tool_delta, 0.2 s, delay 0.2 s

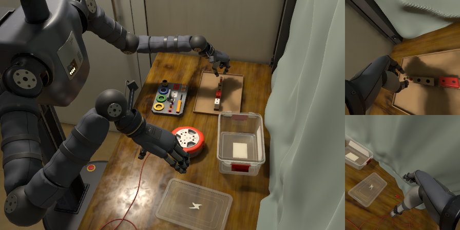R -51 740 561, 0 100 0, 98 0 -19, 96, tips 15 -12 123, 21 106 124, 4 106 125, -13 107 122, -28 104 102. L 193 1057 1298, 5 100 2, -93 5 -35, 11, tips 15 -28 124, 15 -66 125, 6 -43 74, -10 -40 66, -21 -39 60. Base. Camera 1123, -3 72 70, 100 4 0

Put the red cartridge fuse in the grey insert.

R500500500 L500497505501500500499t500499500i500501500m500500500r500500500l500500500 B500500500
